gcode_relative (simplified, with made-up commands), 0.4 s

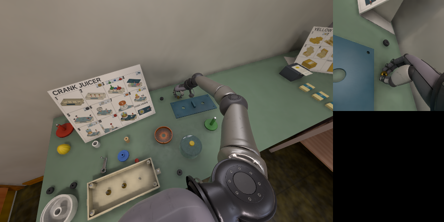R 604 -311 13, 0 0 -100, 71 71 0, 11, tips 12 25 105, 20 48 105, 5 50 105, -8 34 50. Base. Head -22 55. Camera 118 -29 634, 53 -21 -82, -37 -93 0

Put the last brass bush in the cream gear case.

G91 G1 X0.3 Y-0.6 Z24.6 A0.0 B0.0 C0.0 S0.0
M100 (thumb) -1.7 -4.5 2.4
M100 (index) 1.3 2.0 0.7
M100 (middle) 0.1 2.8 1.9
M100 (ring) 0.0 1.0 -2.7
